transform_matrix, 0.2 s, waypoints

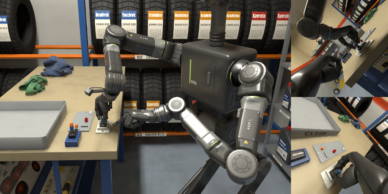R 455 -192 55, 0 0 -100, 1 -100 0, 25, tips 15 27 124, 24 67 126, 6 67 125, -10 41 65, -21 39 59. L 427 -23 57, 55 -17 -82, -62 58 -53, 0, tips 32 -78 95, 28 -106 124, 5 -40 64, -10 -38 59, -22 -37 55. Base. Camera 858 811 580, -49 -79 -37, -85 52 1
right matrix: 1.000 0.007 0.001 0.455 0.007 -1.000 0.000 -0.192 0.001 0.000 -1.000 0.055; gripper: 0.025; thumb: 0.015 0.027 0.124; index: 0.024 0.067 0.126; middle: 0.006 0.067 0.125; ring: -0.010 0.041 0.065; little: -0.021 0.039 0.059
left matrix: -0.563 -0.618 0.549 0.427 -0.798 0.579 -0.166 -0.023 -0.215 -0.532 -0.819 0.057; gripper: 0.000; thumb: 0.032 -0.078 0.095; index: 0.028 -0.106 0.124; middle: 0.005 -0.040 0.064; ring: -0.010 -0.038 0.059; little: -0.022 -0.037 0.055
base: 0.000 0.000 0.000

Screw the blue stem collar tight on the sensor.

right matrix: 0.892 0.452 0.000 0.455 0.452 -0.892 0.001 -0.194 0.000 -0.001 -1.000 0.060; middle: 0.006 0.067 0.126; ring: -0.010 0.040 0.066; little: -0.021 0.040 0.059
left matrix: -0.563 -0.618 0.549 0.427 -0.798 0.579 -0.166 -0.023 -0.216 -0.532 -0.819 0.057; thumb: 0.032 -0.078 0.094; index: 0.028 -0.110 0.122; ring: -0.010 -0.038 0.058
